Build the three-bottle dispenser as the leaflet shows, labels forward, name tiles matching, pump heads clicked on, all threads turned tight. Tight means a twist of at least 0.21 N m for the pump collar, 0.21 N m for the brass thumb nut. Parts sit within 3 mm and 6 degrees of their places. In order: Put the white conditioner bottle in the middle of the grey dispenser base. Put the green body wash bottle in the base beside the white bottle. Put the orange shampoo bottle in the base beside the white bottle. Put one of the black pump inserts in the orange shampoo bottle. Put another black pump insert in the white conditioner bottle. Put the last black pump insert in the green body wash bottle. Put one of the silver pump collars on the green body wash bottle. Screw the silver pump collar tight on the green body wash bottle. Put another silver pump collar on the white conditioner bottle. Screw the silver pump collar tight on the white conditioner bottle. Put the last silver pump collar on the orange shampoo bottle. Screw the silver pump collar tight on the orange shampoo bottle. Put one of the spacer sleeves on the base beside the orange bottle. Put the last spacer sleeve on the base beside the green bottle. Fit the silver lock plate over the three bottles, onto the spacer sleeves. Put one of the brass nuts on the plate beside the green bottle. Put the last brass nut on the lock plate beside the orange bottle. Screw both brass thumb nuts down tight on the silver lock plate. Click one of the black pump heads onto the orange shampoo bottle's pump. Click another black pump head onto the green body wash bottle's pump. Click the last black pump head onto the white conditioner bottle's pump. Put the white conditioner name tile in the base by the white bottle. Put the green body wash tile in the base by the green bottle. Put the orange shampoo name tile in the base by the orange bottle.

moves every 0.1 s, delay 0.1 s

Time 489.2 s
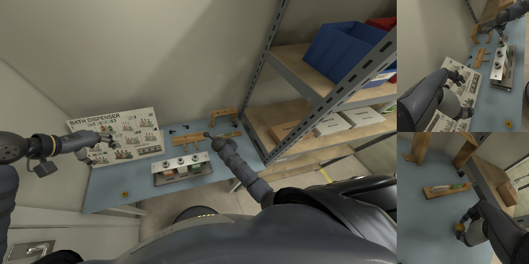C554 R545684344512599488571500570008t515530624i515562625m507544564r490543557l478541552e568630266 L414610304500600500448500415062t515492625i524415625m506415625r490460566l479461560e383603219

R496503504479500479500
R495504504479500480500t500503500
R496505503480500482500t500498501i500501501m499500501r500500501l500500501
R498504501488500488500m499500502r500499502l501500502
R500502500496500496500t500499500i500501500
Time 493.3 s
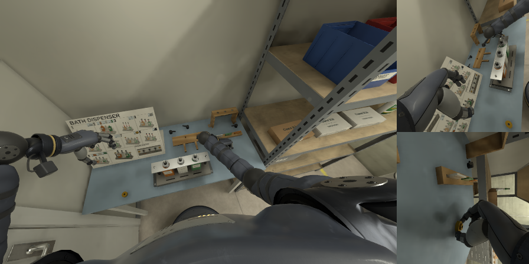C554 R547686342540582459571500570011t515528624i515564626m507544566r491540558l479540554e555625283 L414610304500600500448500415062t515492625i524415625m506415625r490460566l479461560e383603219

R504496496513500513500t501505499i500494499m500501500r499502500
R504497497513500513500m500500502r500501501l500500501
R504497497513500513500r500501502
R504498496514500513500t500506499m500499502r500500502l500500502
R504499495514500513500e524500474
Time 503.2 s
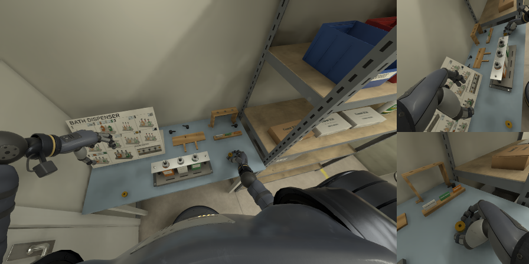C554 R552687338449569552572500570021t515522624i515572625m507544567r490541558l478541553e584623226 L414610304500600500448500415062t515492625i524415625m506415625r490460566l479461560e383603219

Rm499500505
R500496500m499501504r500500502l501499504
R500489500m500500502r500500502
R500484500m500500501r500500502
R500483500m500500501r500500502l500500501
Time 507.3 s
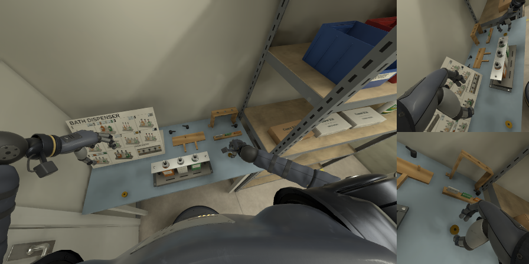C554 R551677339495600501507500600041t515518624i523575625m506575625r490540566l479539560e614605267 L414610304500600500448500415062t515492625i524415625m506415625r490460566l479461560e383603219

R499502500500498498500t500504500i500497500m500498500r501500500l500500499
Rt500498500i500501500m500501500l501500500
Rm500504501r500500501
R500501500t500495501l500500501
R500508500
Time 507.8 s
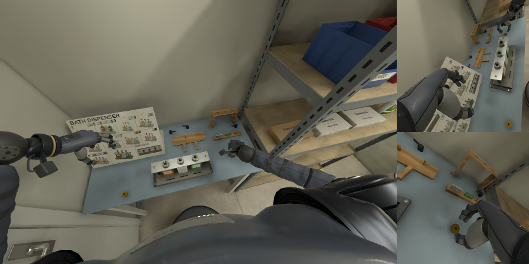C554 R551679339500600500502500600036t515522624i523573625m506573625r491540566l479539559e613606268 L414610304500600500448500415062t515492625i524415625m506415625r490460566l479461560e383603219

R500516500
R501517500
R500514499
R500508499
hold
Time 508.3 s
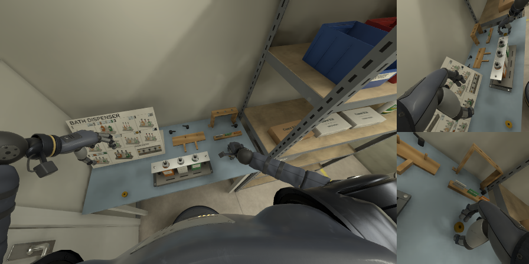C554 R551686339500600500502500600038t515520625i523573625m506573625r490540566l478539560e610609267 L414610304500600500448500415062t515492625i524415625m506415625r490460566l479461560e383603219

hold
R500500500t500506500i500497500m500496500
Rt500514500i500489500m500489500
Rm500489500
Rt500506500i500489500m500490500
Rt500502499i500499500m500500499
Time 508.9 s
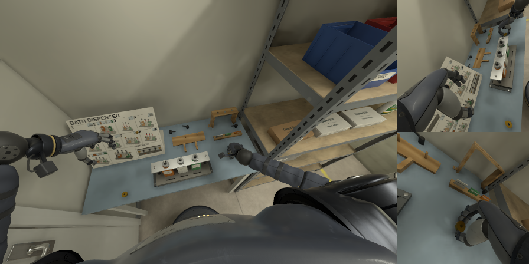C554 R551686339500600500502500600022t515529625i524566626m506565625r490540566l478539560e610609267 L414610304500600500448500415062t515492625i524415625m506415625r490460566l479461560e383603219

Rt501510496i499497498m500498498r500500498l501500498
Rt502518494i499496497m500496497r500500497
Rt502518494i499493497m500493497l501500497
Ri499491497r500500497l501500497
Rt502515496r500500497
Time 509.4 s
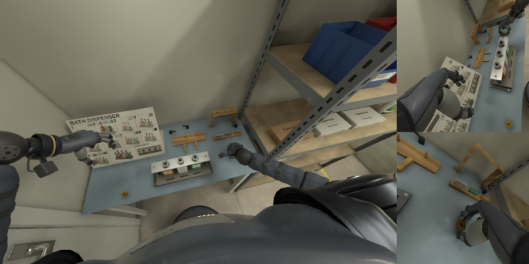C554 R551687339500600500502500600019t515531624i524566625m506565625r490540563l479539558e610609267 L414610304500600500448500415062t515492625i524415625m506415625r490460566l479461560e383603219

Ri498491498l501500498
Rr500500497l500500498
hold
R500497500r500501497l500500498e503496504
R500485500500495500500e511488507
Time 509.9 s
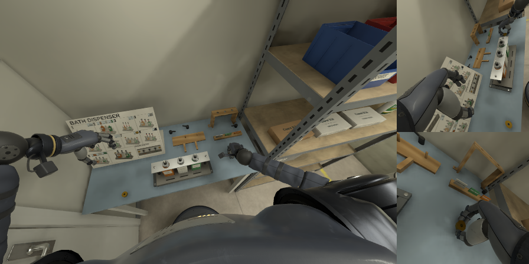C554 R551687339500600500502500600019t515531624i524566625m506565625r490540560l479539554e610609267 L414610304500600500448500415062t515492625i524415625m506415625r490460566l479461560e383603219

R499470500500489501500
R495460498500484501500t501515495r500501498l500501499
R488455496500479500500
R479457491499477500500
R470461488499476500500r499501499l500501499
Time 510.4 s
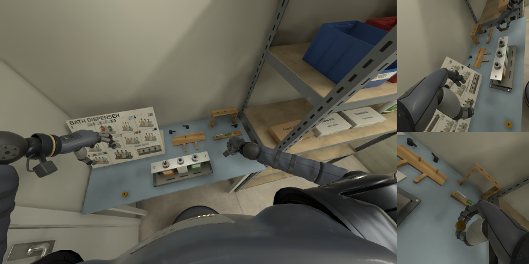C554 R548670338500600501479499598019t515531624i524566625m506565625r490541557l479540552e619597272 L414610304500600500448500415062t515492625i524415625m506415625r490460566l479461560e382603219

R463467486500475500500
R458473484500475500500
R456477482500476500500
R457479483500476500500
R461484484499478500500
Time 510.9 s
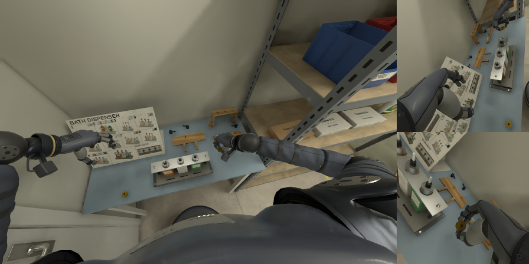C554 R528652330500600501437500578019t515531624i524566625m506565625r490542556l478541551e618593281 L414610304500600500448500415062t515492625i524415625m506415625r490460566l479461560e383603219

R465490486499481501500e483506519
R476503491500487501500
R488513495500492500500
R495511497500496500500
R499503500500499501500
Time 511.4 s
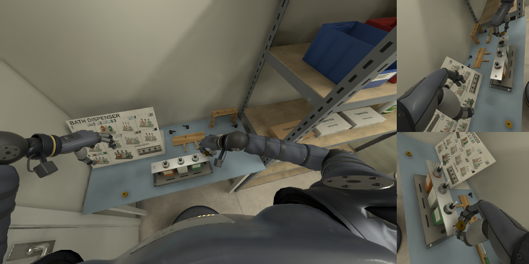C554 R513651323501600500416500555019t515531624i524566625m506565625r490542556l478541551e610598289 L414610304500600500448500415062t515492625i524415625m506415625r490460566l479461560e383603219

hold
hold
R500500500500500501500
R500501500
R500503500
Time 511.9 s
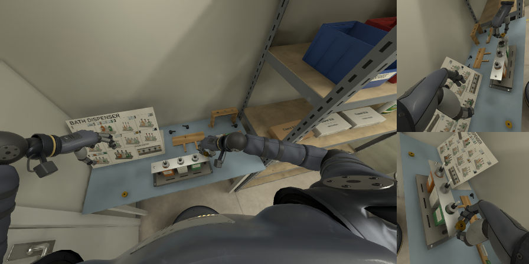C554 R512652323499600500416499554019t515531624i524566625m506565625r490542556l478541551e610598288 L414610304500600500448500415062t515492625i524415625m506415625r490460566l479461560e383603219

R500504500
R500504500
R500504500
R500504500
R500503499
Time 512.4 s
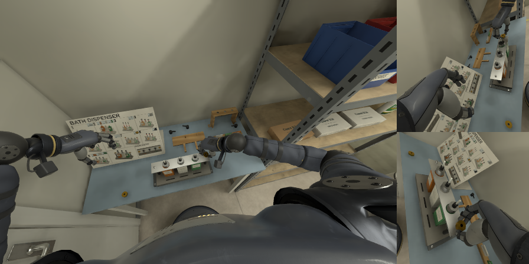C554 R512654323499600500416499554019t515531624i524566625m506565625r490542556l478541551e610598288 L414610304500600500448500415062t515492625i524415625m506415625r490460566l479461560e383603219

R500502499
hold
hold
hold
Le508510505
Le516519510
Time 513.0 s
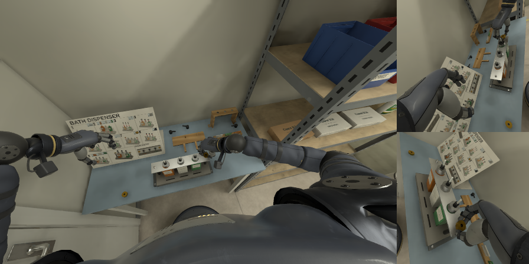C554 R512655323499600500416499554019t515531624i524566625m506565625r490542556l478541551e610599288 L414610304500600500448500415062t515492625i524415625m506415625r490460566l479461560e383603219

Le520521513
Le519518512
hold
hold
hold
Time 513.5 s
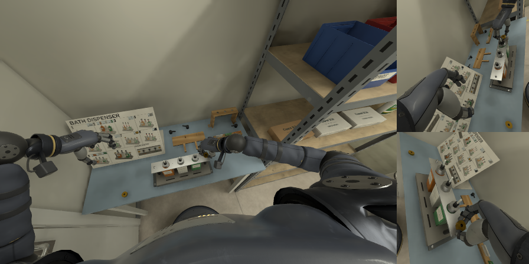C554 R512655323499600500416499554019t515531624i524566625m506565625r490542556l478541551e610599287 L414610304500600501448501415062t515492625i524415625m506415625r490460566l479461560e391612224

L498515494500495500500t500494500i499507500m500507500
L496531489500489500500t500498500i500504500m500505500e519514469
L495541484500486500500t500488499i499506500m500505499r500500498l500500499e528517460
L494546483500484500500t500498500i500503500m500503500r500500499l501500500e533516456
L493550482500483501500t500496500i500505500m500505500e538513455
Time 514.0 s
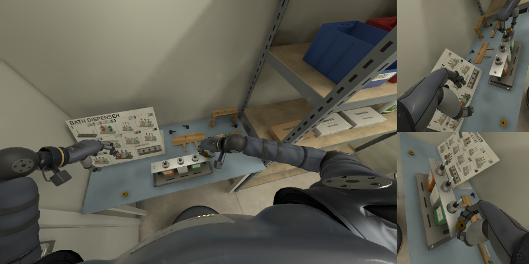C554 R512655323499600500416499554019t515531624i524566625m506565625r490542556l478541551e610599288 L412622300501600500460500408053t515487624i524420625m506420625r490460566l479461560e398617213

L493551481500482501500t500497500i500505500r500500501e542510458
L493552481500482500500t500492499e544507462
L493552481500482500500t502474494i499512498m500511497r500500498l500500498
L493552482500482501500t500497500i500503500m500502500r501500500l499500500
L494551483500483501500t500505501i500499500m500499501
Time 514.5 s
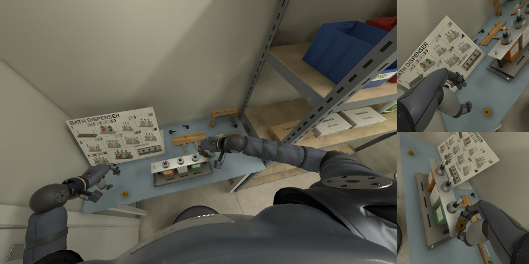C554 R512655323499600500416499554019t515531624i524566625m506565625r490542556l478541551e610599288 L408650290501600500493500400033t515475623i523428625m506427625r490460566l479461559e421621191

L495547485500484501500t499513503r500500501l500500501
Rt502514496i499490497r500501500l500501500 L496542488500486501500e521499490
L498534493500490500500e503496492
L499526498500494500500e497497496
L500515499500497500500e498499499
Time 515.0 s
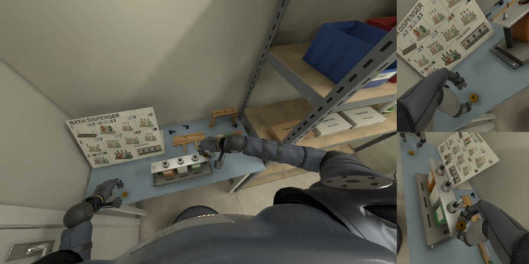C554 R512655323499600500416499554019t515531624i524566625m506565625r490543556l478542551e609599288 L405674282500600500520500402038t515480625i523427625m506426626r490460566l479461560e434621184

Le500500499
hold
hold
hold
hold
hold
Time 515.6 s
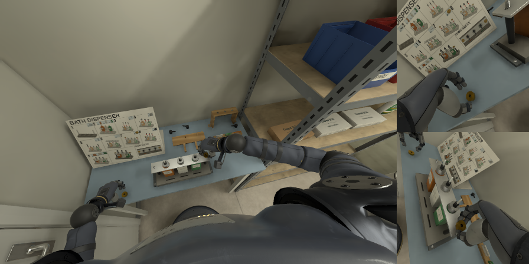C554 R512655323499600500416499554019t515531624i524565625m506565625r490543556l478542551e610599288 L405678282500600500523500403039t515480625i523427625m506426626r490460566l479461560e434621183

L500499501
hold
hold
hold
L500509499500499501500
L499518500
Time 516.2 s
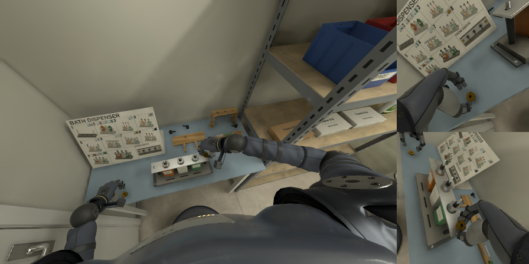C554 R512655323499600500416499554019t515531624i524565625m506565625r490543556l478542551e610599288 L405678282500600500523500403039t515480625i523427625m506426626r490460566l479461560e434621184

L500519500
L500515500
L500508500
hold
hold
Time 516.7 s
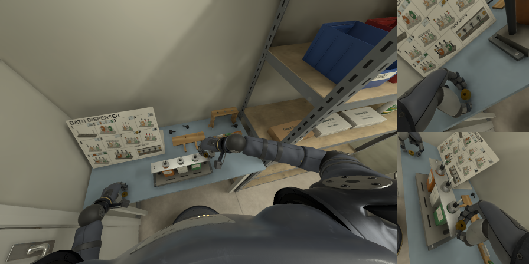C554 R512655323499600500416499554019t515531624i524566625m506565625r490543556l478542551e610599288 L405686283500600500524500403039t515480625i523427625m506426626r490460566l479461560e435622185

Lt500494500i500504500m500505500
Lt500486500i500511500m500512500
Li500511500m500513500
Lt500498499i500506500m500502499
Lt501495498i500501499m500502498r500500499l500500499
Lt501487496i499504498m500504497r500500497l501500497
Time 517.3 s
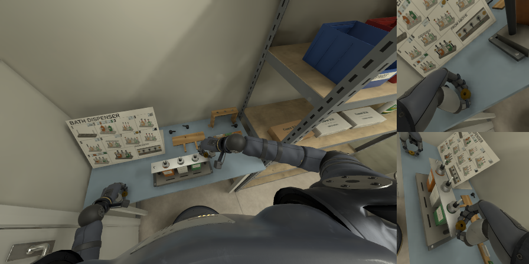C554 R512655323499600500416499554019t515531624i524565625m506565625r490543556l478542551e610599288 L405686283500600500524500403023t515473625i524435626m506435626r490460566l479461560e435622185

Rt503514496i498490497 Lt502481494i499506497m500507497
Lt501484495i499507498r500500497
Li499509498m499508498r500500497l501500497
Lt501486496
Lt501489497i499508498m499507498r500500497
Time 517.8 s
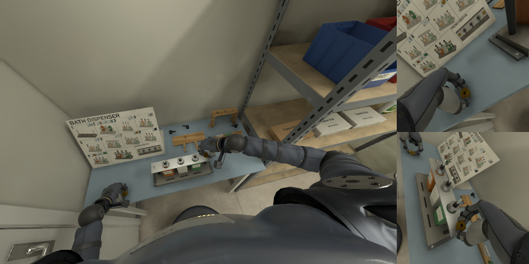C554 R512655323499600500416499554019t515531624i524566625m506565625r490543556l478542551e610599288 L405686283500600500524500403019t515469624i524434625m506436625r490460562l479461556e435622185

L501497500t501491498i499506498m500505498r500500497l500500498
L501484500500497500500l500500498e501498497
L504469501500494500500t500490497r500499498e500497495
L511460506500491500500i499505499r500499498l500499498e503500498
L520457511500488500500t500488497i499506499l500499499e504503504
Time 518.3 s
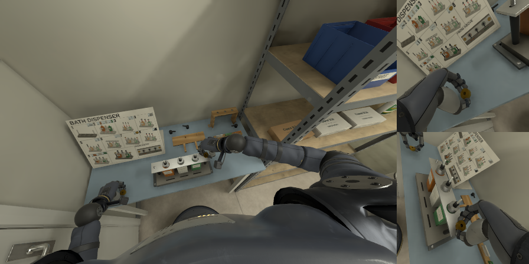C554 R512655323499600500416499554019t515531624i524565625m506565625r490543556l478542551e610599288 L406677283500600500530500405020t515470624i524434625m506436625r491460558l479461553e436621184

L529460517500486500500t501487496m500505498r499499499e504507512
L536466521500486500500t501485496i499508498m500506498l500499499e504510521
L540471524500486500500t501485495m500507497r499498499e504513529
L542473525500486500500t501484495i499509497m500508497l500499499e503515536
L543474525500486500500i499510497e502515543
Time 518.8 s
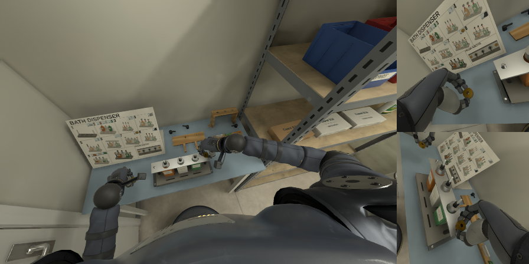C554 R512655323499600500416499554019t515531624i524566625m506565625r490543556l478542551e610599288 L425658294500600500554500416008t515462622i523438624m506441623r490458556l478459551e438626192

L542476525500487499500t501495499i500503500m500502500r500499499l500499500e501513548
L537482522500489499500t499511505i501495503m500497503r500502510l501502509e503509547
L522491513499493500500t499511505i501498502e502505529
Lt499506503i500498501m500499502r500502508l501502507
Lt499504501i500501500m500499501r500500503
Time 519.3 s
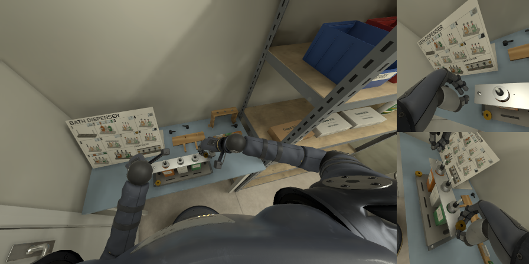C554 R512655323499600500416499554019t515531624i524566625m506565625r490543556l478542551e609599287 L442648304499600500569500428008t515464624i523440625m506441625r490460565l479461559e439631214

R500499499 L500500498500500500500t500504500i500499500m500498500
L503501491500493500500t500512500i501490500m500489500e499499497
L508503479500484500500t500515500i500486500m500485500e503499491
L510508472500479500500e515499484
L511512471500477500500e525498482
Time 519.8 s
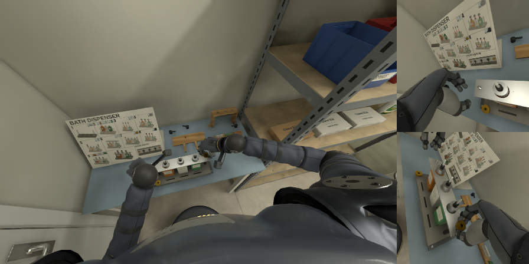C554 R512655323499600500416499554019t515531624i524565625m506565624r490543556l478542551e610599287 L444649298500600500580500440031t515476624i524430625m506430625r490460566l479461559e440631212

L511519479500477500500
L509527491500477500500
L507531500500477500500e519501510
L505531506500477500500e505503521
L502528508500481499500e498504523
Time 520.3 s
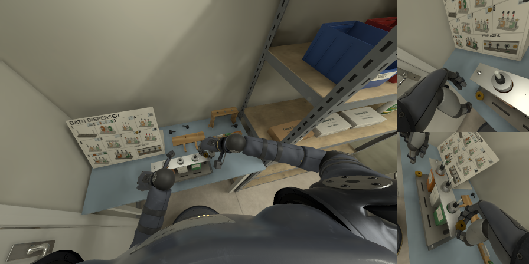C554 R512655323499600500416499554019t515531624i524566625m506565625r490543556l478542551e609599288 L449663292500600500598500480039t515480624i523426625m506426625r490460566l479461559e453631208

L500524508500487499500e495503520
L500515505500493500500e495502513
L500505502500497500500
hold
hold
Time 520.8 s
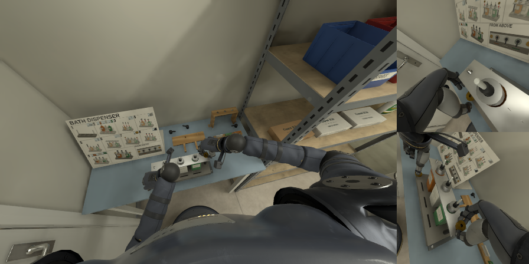C554 R512655323499600500416499554019t515531624i524566625m506565625r490543556l478542551e610599288 L449671295500600500600500498039t515480624i523426625m506426625r490460566l479461559e452632217

L499508499
L498517499
L499518499
L500514499500501500500
L500508499
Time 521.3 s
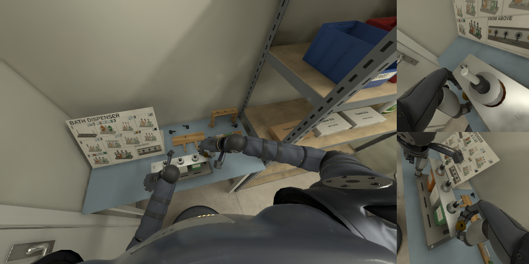C554 R512655323499600500416499554019t515531624i524565625m506565625r490543556l478542551e610599288 L449678295500600500600500498039t515480624i523426625m506426625r490460566l479461559e452632216

L500502499500500500500
hold
Lt500496500i500503500m500504500
Lt500488500i500511500m500512500
L500500500
Lt500489500i500511500m500511500
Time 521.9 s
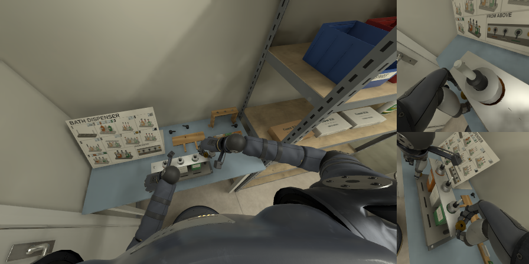C554 R512655323499600500416499554019t515531624i524566625m506565625r490543556l478542551e610599288 L449679295500600500600500497032t515476624i523430625m506430625r490460566l479461559e452632216

Lt501499499i500499499m500499499
Lt502492497i499502499m500501498r500500497l500500498
Lt502485495i499504498m500504497
Lt501486496i499506498r500500497l501500497
Lt500489497i499508498m500506498r500500497
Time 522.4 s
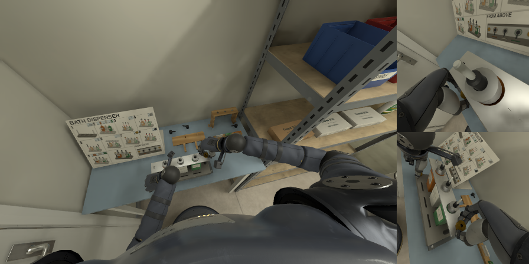C554 R512655323499600500416499554019t515531624i524565625m506565625r490543556l478542551e610599288 L449679295500600500600500497021t516470623i523433625m506435625r490460564l479461558e452632216

Lt500493498l501499498
Lm500505499r500500497l500500498
Lt500492498i500507499r500500497l500500498
Li500505499m500503499l500500498
L500498499t500490498r500499497l500499498
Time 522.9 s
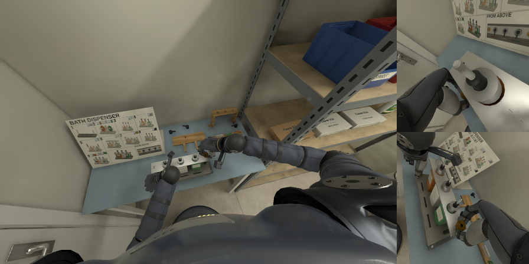C554 R512655323499600500416499554019t515531624i524566625m506565625r490543556l478542551e610599288 L449679295500600500600500497020t515471624i523435625m506437625r490460560l479461555e452632216

L500492499
L500484498i499506499m500505499r500499498l500499498
L501476496500501500500
L502471494500504500500e494500497
L501466494500511500500t501490497i499507498r500499499l500499499e485500495
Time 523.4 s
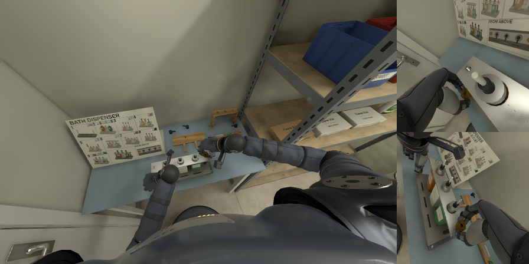C554 R512655323499600500416499554019t515531624i524565625m506565625r490543556l478542551e610599288 L449673294500600500600500496020t515470624i524435626m507436625r490459557l478459552e452632215

L499462496500518500500t501489497
L499461498500522500500t501487496i499508497m499505497
L499462503500523500500t501488497i499506498m499504498r500498499
L498469514500522500500t501489497
L497479525500522500500e479500523
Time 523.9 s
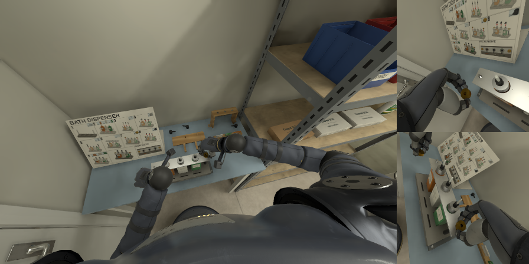C554 R512655323499600500416499554019t515531624i524566625m506565625r490543556l478542551e610599288 L449652293501600500593500464019t515470624i524435625m506437625r490458556l478458551e442632214

L497491530500520500500e479499523
L497501529500517500500
L499510520500512500500t501487496i499507498m500505498
L499513510501507500500t501485496i499508498m500506498
L500508504501503500500i499509498
